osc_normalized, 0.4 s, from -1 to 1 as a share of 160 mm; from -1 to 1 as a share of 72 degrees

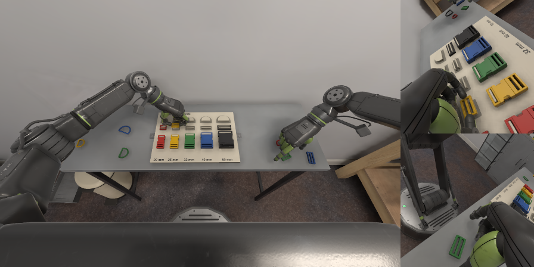R 348 -327 37, -14 -4 -99, -40 92 2, 72, tips 15 -12 123, 15 106 123, 6 44 74, -9 40 66, -21 39 59. L 477 100 24, -10 2 -99, 0 100 2, 17, tips 17 -24 107, 17 -68 108, 6 -45 64, -10 -42 57, -22 -42 52. Base. Head 0 57. Camera 93 -1 569, 54 0 -84, 0 -100 0

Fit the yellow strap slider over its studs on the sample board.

[0.000, 0.000, 0.000, 0.000, 0.000, 0.000, 0.00, -0.001, 0.099, 0.006, -0.001, -0.132, -0.039, 0.000, 0.000, 0.000, 0.000, 0.000, 0.000, 0.000, 0.000, 0.000, 0.002, 0.002, -0.023, 0.009, -0.024, 0.020, 0.73, 0.000, 0.000, 0.000, 0.000, 0.000, 0.000, 0.000, 0.000, 0.000, 0.000, 0.000, 0.000, 0.000, 0.000, 0.000, 0.000, 0.000, 0.000, 0.000, 0.000]
